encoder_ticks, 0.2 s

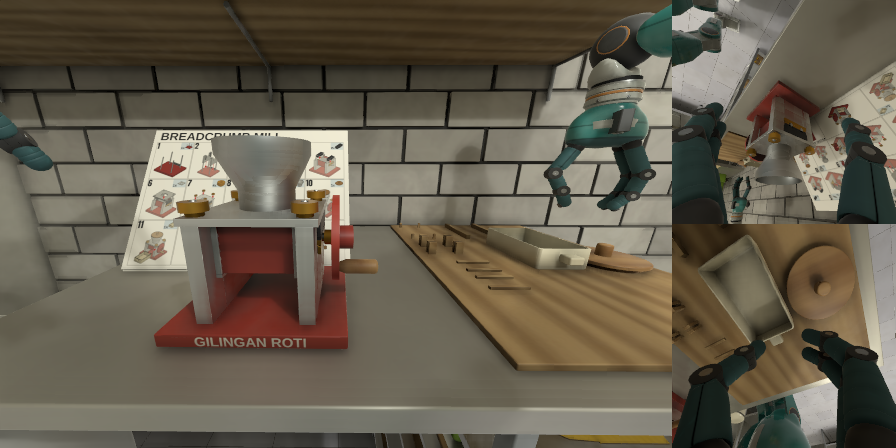R joints 79 98 -72 76 -73 92 -48, 409 -570 133, -4 5 -100, -69 -72 -1, 40, tips 0 -29 146, 12 27 147, -12 28 147. L joints 99 77 -71 112 -65 70 71, 438 149 197, 11 -41 -91, 97 26 0, 126, tips 0 75 146, 12 -74 146, -12 -74 147. Torso joints 480. Base. Head -20 14. Camera 196 -32 185, 91 -33 -24, -34 -94 0
2951,3163,1232,2918,1215,3093,1497,40,0,-29,146,12,27,147,-12,28,147,3176,2928,1240,3319,1309,2845,2855,126,0,75,146,12,-74,146,-12,-74,147,480,0,0,2048,1821,2207

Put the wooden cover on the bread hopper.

2946,3155,1185,2817,1222,3071,1390,40,0,-29,146,12,28,147,-12,28,147,3173,2926,1238,3317,1309,2844,2853,126,0,75,146,12,-74,146,-12,-74,146,481,0,0,2048,1821,2207
